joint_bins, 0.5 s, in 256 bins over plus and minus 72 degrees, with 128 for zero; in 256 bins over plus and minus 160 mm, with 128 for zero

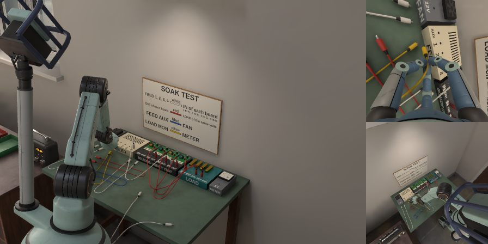R joints -34 37 110 19 -21 48, 516 353 73, 62 34 -70, 69 -66 29, 2, tips 0 -7 146, 11 5 148, -7 4 146. Torso joints 262. Base. Camera -752 -960 1131, 74 51 -45, 58 -81 3

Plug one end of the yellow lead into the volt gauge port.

130 114 128 123 156 130 0 128 128 128 128 128 128 128 128 128 128 128 128 128
